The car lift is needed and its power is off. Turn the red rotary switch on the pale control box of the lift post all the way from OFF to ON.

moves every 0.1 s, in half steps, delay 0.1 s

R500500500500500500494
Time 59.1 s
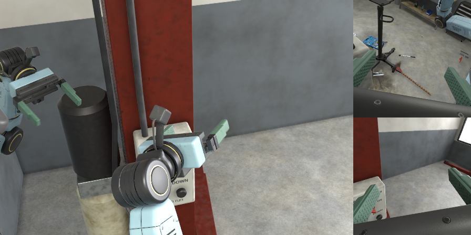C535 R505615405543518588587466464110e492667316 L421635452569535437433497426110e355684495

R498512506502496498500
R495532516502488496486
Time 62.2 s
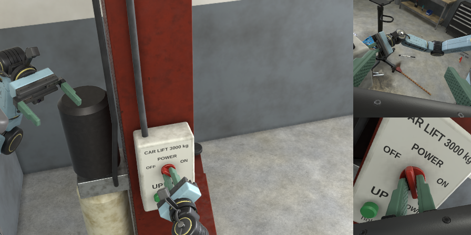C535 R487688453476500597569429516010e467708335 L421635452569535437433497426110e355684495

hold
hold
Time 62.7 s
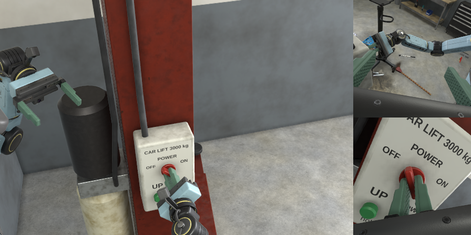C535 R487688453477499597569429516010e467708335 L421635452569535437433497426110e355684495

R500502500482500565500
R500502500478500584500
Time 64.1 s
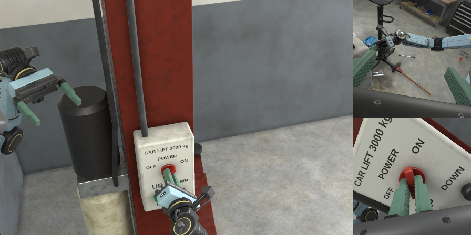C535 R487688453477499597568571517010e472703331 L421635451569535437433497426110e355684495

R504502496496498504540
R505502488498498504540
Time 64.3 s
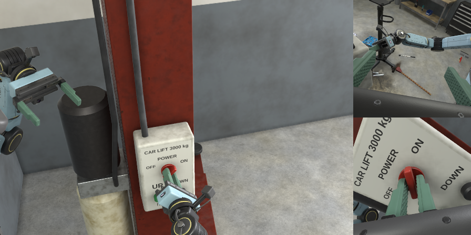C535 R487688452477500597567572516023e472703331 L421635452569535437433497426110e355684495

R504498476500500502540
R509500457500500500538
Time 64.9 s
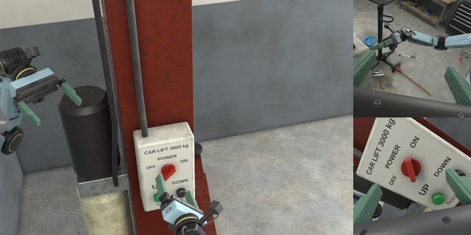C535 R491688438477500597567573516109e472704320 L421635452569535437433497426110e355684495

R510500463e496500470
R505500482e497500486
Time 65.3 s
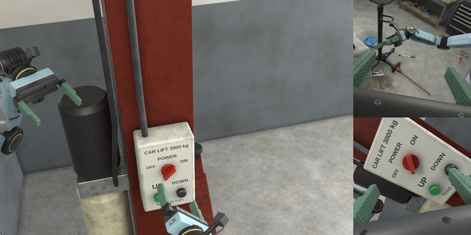C535 R493688431477500597567573516110e471704313 L421635452569535437433497426110e355684495

hold
hold
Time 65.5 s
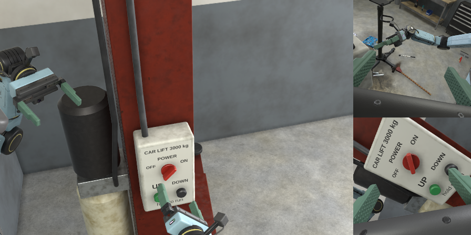C535 R493688431477500597567573516110e471704313 L421635452569535437433497426110e355684495

hold
hold
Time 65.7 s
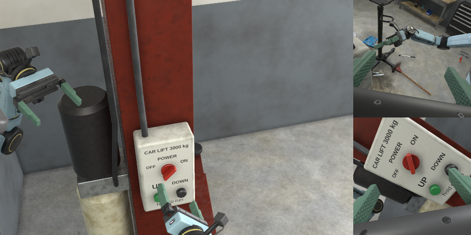C535 R493688431477500597567573516110e471704313 L421635452569535437433497426110e355684495

hold
hold
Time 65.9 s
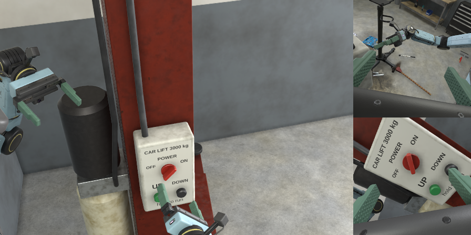C535 R493688431477500597567573516110e471704313 L421635452569535437433497426110e355684495

hold
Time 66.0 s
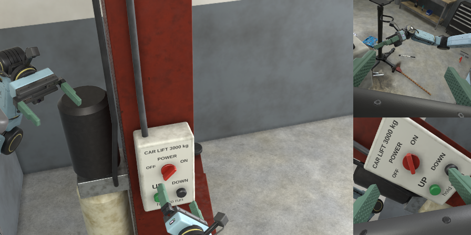C535 R493688431477500597567573516110e471704313 L421635452569535437433497426110e355684495

hold
hold
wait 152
done
